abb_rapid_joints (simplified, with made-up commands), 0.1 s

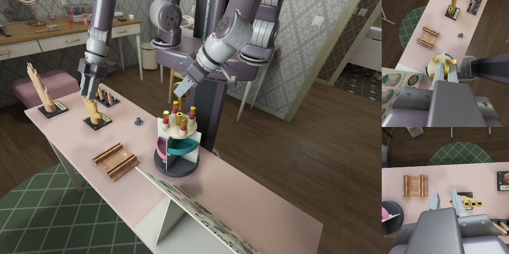R joints 45 -11 77 93 115 15 -141, 351 -403 204, 48 -14 -86, -28 -96 0, 31. L joints -16 30 -4 120 -129 -44 54, 385 -26 324, -10 -53 -84, -98 19 0, 11. Torso joints 789. Base. Camera 871 96 618, -74 -12 -66, -24 97 9
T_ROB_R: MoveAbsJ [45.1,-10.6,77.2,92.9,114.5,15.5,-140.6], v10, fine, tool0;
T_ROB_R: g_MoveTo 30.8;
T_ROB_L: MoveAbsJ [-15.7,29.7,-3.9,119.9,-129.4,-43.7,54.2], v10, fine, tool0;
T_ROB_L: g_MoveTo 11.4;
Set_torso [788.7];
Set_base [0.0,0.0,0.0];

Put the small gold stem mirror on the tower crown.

T_ROB_L: MoveAbsJ [-15.6,30.1,-3.5,119.9,-128.6,-43.1,53.5], v40, fine, tool0;
T_ROB_L: g_MoveTo 0.0;
Set_base [0.1,0.0,0.0];
